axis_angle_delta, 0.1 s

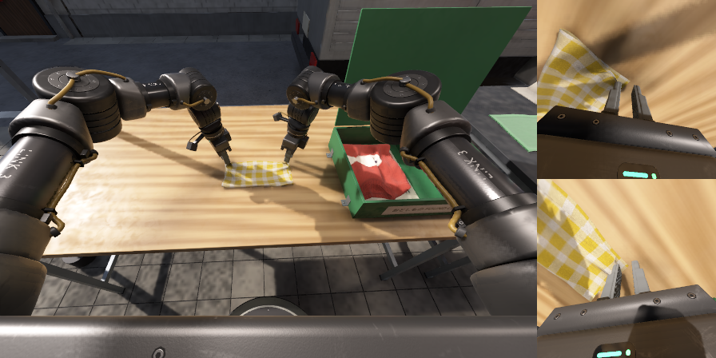R 656 -77 830, 4 12 -99, 88 -47 -2, 20. L 648 162 830, 5 -12 -99, 84 54 -2, 20. Base. Head 0 52. Camera 126 0 1373, 61 0 -79, 0 -100 0

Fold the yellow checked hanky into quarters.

right position: 0.7 -0.4 1.3; rotation: 0.00 -1.00 0.00 1.5
left position: 0.6 0.4 1.3; rotation: 0.00 -1.00 0.00 1.5
base: 0.0 0.0 0.0
